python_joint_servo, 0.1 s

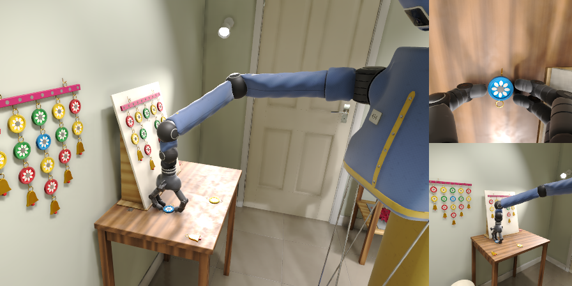R joints 83 35 -106 79 -69 -2 158, 853 -261 5, 0 1 -100, 92 -39 -1, 49, tips 0 -36 160, 15 35 161, -15 35 162. Torso joints 761. Base. Camera 771 805 720, -9 -93 -35, -100 7 6
arm.servo_j([1.453, 0.603, -1.851, 1.387, -1.207, -0.030, 2.764])
arm.gripper.move(0.049)
arm.move_thumb(0.000, -0.036, 0.160)
arm.move_index(0.015, 0.035, 0.161)
arm.move_middle(-0.015, 0.035, 0.162)
torso.move(0.761)
base.move(0.000, 0.000, 0.000)

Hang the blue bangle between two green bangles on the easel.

arm.servo_j([1.449, 0.601, -1.852, 1.383, -1.204, -0.031, 2.761])
arm.gripper.move(0.047)
arm.move_thumb(0.000, -0.035, 0.159)
arm.move_index(0.015, 0.034, 0.161)
arm.move_middle(-0.015, 0.034, 0.161)
